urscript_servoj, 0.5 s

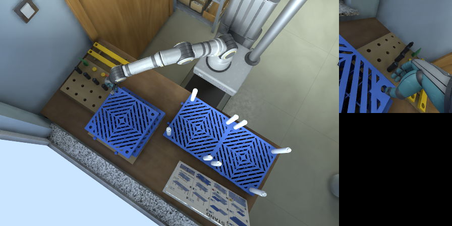R joints 32 59 -14 42 -4 58 55, 543 -395 124, 12 21 -97, 6 -98 -21, 24, tips 13 21 104, 18 58 105, 4 57 105. Torso joints 503. Base. Camera 700 88 1264, -18 -13 -98, -56 83 -1
servoj([0.5522, 1.0319, -0.2369, 0.7375, -0.0678, 1.0121, 0.9593])
rq_move(179)
set_thumb([0.013, 0.021, 0.104])
set_index([0.018, 0.058, 0.105])
set_middle([0.004, 0.057, 0.105])
set_torso([0.503])
set_base([0.000, 0.000, 0.0000])

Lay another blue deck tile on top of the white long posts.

servoj([0.5647, 1.0807, -0.2369, 0.6959, -0.0619, 1.0029, 0.9706])
set_index([0.018, 0.057, 0.105])
set_middle([0.004, 0.058, 0.105])
